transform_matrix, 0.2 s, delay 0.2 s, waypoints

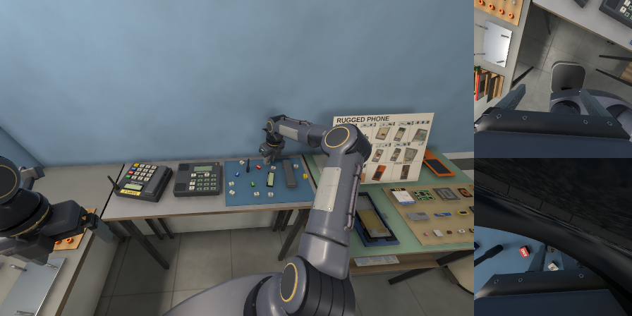R 589 -398 24, 7 2 -100, 20 -98 0, 30. L 300 231 289, 0 0 -100, 0 -100 0, 110. Base. Camera 48 -29 704, 65 -25 -72, -35 -93 0
right matrix: 0.978 0.199 0.068 0.589 0.198 -0.980 0.016 -0.398 0.069 -0.002 -0.998 0.024; gripper: 0.030
left matrix: 1.000 0.000 -0.002 0.300 0.000 -1.000 0.001 0.231 -0.002 -0.001 -1.000 0.289; gripper: 0.110
base: 0.000 0.000 0.000

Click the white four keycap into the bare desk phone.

right matrix: 0.978 0.198 0.068 0.590 0.198 -0.980 0.016 -0.398 0.070 -0.002 -0.998 0.024; gripper: 0.000
left matrix: 1.000 0.000 -0.001 0.300 0.000 -1.000 0.001 0.232 -0.001 -0.001 -1.000 0.289
